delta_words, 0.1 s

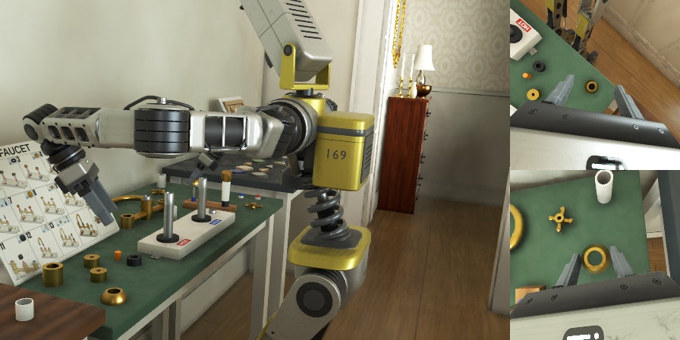R -198 449 1933, -54 83 13, 22 0 98, 53. L -273 318 1037, 55 83 10, 18 0 -98, 74. Base. Camera 502, 1 20 98, 100 -6 0

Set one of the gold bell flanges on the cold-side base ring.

R right 8 up 24 near 56 ccw 13 close 10 L right 0 B500500500
